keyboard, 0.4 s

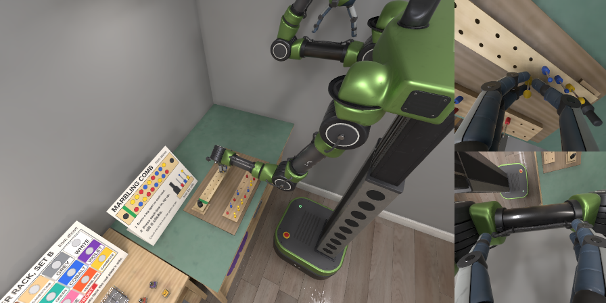R 389 373 916, 0 100 0, -83 0 55, 126, tips 0 -75 146, 12 74 147, -12 74 147. L -121 1036 755, 0 100 0, -4 0 100, 2, tips 0 11 146, 12 -9 147, -12 -7 147. Base. Camera 1898, -7 76 65, 100 9 0

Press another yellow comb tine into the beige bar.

L> f4 s1 x2
